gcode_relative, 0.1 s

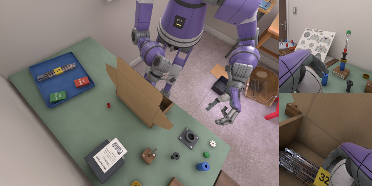R 395 7 36, 0 0 -100, 95 -31 0, 35, tips 14 20 124, 24 70 125, 6 70 125, -10 43 56. L 379 320 174, 58 -41 -71, -74 -63 -24, 54, tips 15 -12 124, 24 -81 125, 7 -81 126, -10 -40 66. Base. Camera 754 92 686, -51 -16 -85, -46 88 11

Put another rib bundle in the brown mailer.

T1 G91 G1 X0.1 Y0.0 Z-0.7 A0.0 B0.0 C0.0 S20.4
